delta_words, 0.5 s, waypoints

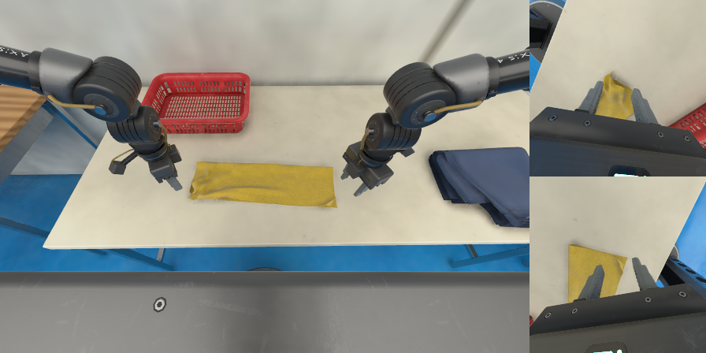R 249 496 286, 0 100 0, 41 0 -91, 50. L -260 496 304, 0 100 0, -45 0 89, 51. Base. Head 0 58. Camera 1398, 0 85 53, 100 0 0

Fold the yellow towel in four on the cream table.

R right 0 L right 11 down 2 away 20 cw 34 open 12 B500500500
